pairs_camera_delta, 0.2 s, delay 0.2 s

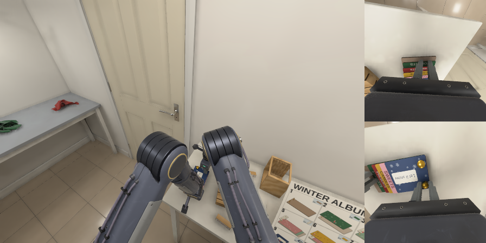R 142 285 834, 0 79 61, 52 -52 67, 17. L 39 372 755, -4 51 86, -88 -43 22, 12. Base. Camera 775, 0 -79 -61

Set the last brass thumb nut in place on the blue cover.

R: position x=+0 y=+0 z=+0 rotation rx=-0.1 ry=+8.1 rz=+6.3 grip=+15 | L: position x=-1 y=+2 z=+1 rotation rx=-0.1 ry=-0.1 rz=+0.1 grip=+1 | base forward=+0 left=+0 turn_left=+0.0
